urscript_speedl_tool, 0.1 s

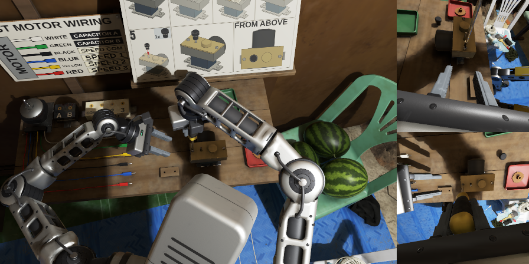R -15 843 389, -1 100 2, 96 1 26, 29. L -97 972 393, 73 68 -5, -8 0 -100, 40. Base. Camera 1860, 0 91 41, 100 0 0

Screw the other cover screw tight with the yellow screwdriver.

speedl(in_tool([0.002, 0.003, -0.001, 0.03, -0.01, -2.23]), a=5) # right
rq_move(211) # right
speedl(in_tool([0.000, 0.000, 0.000, 0.00, 0.00, 0.00]), a=5) # left
rq_move(163) # left
set_base([0.000, 0.000, 0.00])
